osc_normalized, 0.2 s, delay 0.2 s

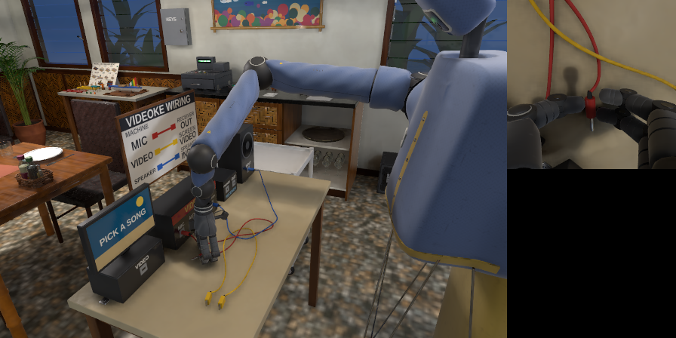R 747 56 2, 4 3 -100, -62 79 0, 17, tips 0 -21 158, 15 19 159, -15 18 160. Base. Camera 351 916 747, 22 -88 -42, -97 -23 -3

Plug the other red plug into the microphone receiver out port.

[0.000, 0.000, 0.000, 0.000, 0.000, 0.000, 0.82, 0.000, -0.021, -0.001, 0.000, -0.009, 0.000, 0.000, 0.017, 0.001, 0.000, 0.000, 0.000]
